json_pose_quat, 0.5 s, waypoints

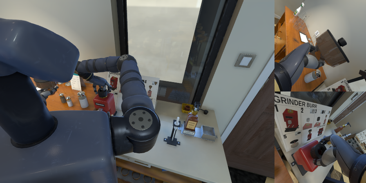R 582 -97 236, 0 0 -100, 0 -100 0, 62, tips 16 8 125, 24 85 126, 6 85 126, -10 43 56, -22 41 51. L 589 173 303, 75 -66 -4, -66 -75 4, 18, tips 18 -38 124, 24 -80 129, 3 -63 127, -13 -113 120, -31 -111 98. Base. Camera -162 -162 763, 78 -18 -59, -23 -97 0
{"right": {"position": [0.582, -0.097, 0.236], "rotation": [0.001, -1.000, -0.001, 0.002], "gripper": 0.062, "thumb": [0.016, 0.008, 0.125], "index": [0.024, 0.085, 0.126], "middle": [0.006, 0.085, 0.126], "ring": [-0.010, 0.043, 0.056], "little": [-0.022, 0.041, 0.051]}, "left": {"position": [0.589, 0.173, 0.303], "rotation": [0.257, 0.682, -0.239, 0.642], "gripper": 0.018, "thumb": [0.018, -0.038, 0.124], "index": [0.024, -0.080, 0.129], "middle": [0.003, -0.063, 0.127], "ring": [-0.013, -0.113, 0.120], "little": [-0.031, -0.111, 0.098]}, "base": [0.000, 0.000, 0.000]}

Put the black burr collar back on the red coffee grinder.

{"right": {"position": [0.581, -0.098, 0.237], "rotation": [-0.001, -0.897, -0.441, 0.001], "gripper": 0.066, "thumb": [0.015, 0.007, 0.125], "index": [0.024, 0.087, 0.126], "middle": [0.006, 0.087, 0.125], "ring": [-0.010, 0.040, 0.065], "little": [-0.021, 0.040, 0.057]}, "left": {"position": [0.589, 0.173, 0.304], "gripper": 0.003, "thumb": [0.021, -0.057, 0.118], "index": [0.022, -0.069, 0.128], "middle": [0.003, -0.059, 0.126], "ring": [-0.014, -0.113, 0.120], "little": [-0.031, -0.112, 0.097]}}
